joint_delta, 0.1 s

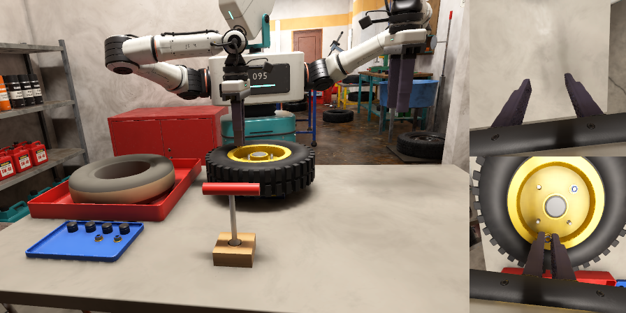R joints 112 33 -91 117 111 -91 -166, 350 -96 990, 0 -1 -100, 94 -33 0, 12. L joints 127 47 -107 88 -66 101 -64, 468 283 1077, 0 0 -100, -97 25 0, 62. Torso joints 314. Base. Camera 1179 -169 1197, -95 6 -29, 8 99 -6

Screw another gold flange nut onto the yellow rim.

R479464500516481524514497 B500500500
